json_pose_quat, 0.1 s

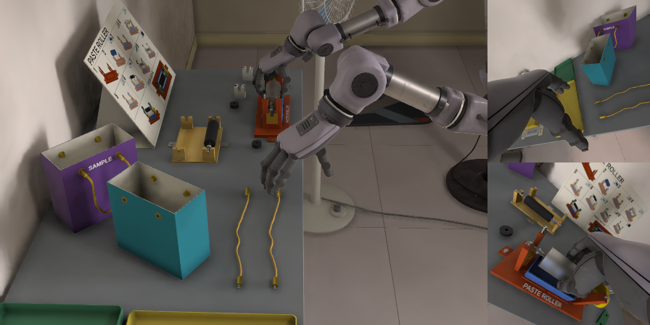R 291 -358 78, 0 -2 -100, 97 -26 0, 36, tips 16 21 125, 23 72 125, 5 72 125, -12 43 56, -28 40 50. L 400 320 287, 0 0 -100, -100 0 0, 96, tips 15 12 123, 26 -105 124, 5 -106 125, -16 -106 122, -40 -102 103. Base. Camera 673 1323 1041, -14 -81 -57, -98 19 -3
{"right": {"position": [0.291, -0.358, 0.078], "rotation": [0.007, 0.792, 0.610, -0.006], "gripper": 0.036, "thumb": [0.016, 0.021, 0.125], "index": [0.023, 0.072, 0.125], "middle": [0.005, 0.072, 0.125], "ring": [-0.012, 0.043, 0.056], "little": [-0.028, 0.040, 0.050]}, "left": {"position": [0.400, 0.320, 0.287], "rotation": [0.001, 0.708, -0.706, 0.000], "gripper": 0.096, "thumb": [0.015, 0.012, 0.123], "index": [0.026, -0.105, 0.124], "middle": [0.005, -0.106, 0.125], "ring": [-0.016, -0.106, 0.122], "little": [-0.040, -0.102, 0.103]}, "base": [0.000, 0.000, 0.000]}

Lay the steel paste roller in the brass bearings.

{"right": {"position": [0.292, -0.358, 0.071], "rotation": [0.011, 0.787, 0.617, -0.015], "gripper": 0.021, "thumb": [0.020, 0.056, 0.113], "index": [0.021, 0.054, 0.120], "middle": [0.005, 0.055, 0.119], "little": [-0.027, 0.040, 0.051]}}
